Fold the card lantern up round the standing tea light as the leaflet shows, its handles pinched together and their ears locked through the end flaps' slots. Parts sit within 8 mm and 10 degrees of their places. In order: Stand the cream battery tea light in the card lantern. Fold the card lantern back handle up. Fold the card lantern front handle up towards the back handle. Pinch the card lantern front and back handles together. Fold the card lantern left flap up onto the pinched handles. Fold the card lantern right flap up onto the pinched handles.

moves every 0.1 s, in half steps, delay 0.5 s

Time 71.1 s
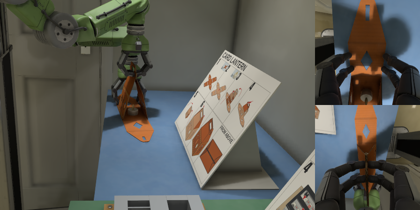C518 R486572538500600500403500477000t518491628i518507626m482507628r482491628e435528484 L479604572498600500597502523073t518543646i518455646m482458646r482544645e404536576

R500512498 Lm500493501
R500514498r500508495 Lm500492502
R500514498i500495498r500509495 Lm500491502
R498514498 Li500502502
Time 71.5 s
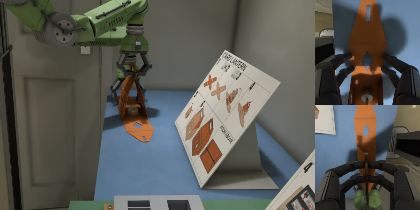C518 R486572538500600500403500477000t518491628i518507626m482507627r482491628e434528484 L479604572500600500597500523071t518543646i518457645m482460645r482544645e402536576

Rm500492496 Lm500490502
Ri500495497 L494514501
Lm500489501
hold
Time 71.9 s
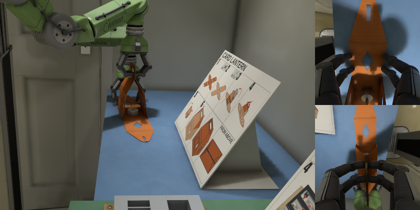C518 R486573538500600500403500477000t518491628i518507626m482507627r482491628e434528484 L479604572500600500597500523071t518543646i518456645m482460645r482544645e402536576

L492514501m500488500
R500508500 L492508501
R502510500 L492500503502500498500t500499500m500496501r500498500
R502512500 L493492511t500495500i500507500m500512500r500492500
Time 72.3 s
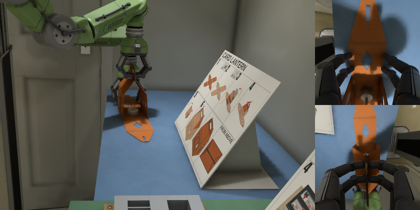C518 R486574538500600500403500477000t518491628i518507626m482507627r482491628e434529484 L479604572500600500597500523072t518543646i518456646m482459646r482544645e402536576

R502512500i500494497 L494484523504500498500t500493499i500509499m500518499r500489499
L493482535506500499500t500493499i500510498m500516498r500489499
R500510498 L490486545508500501500t500503499i500494499m500497499r500504499
L486490549508500501500t500501493i500496493m500497493r500503493
R498508498 L488490551510500501500
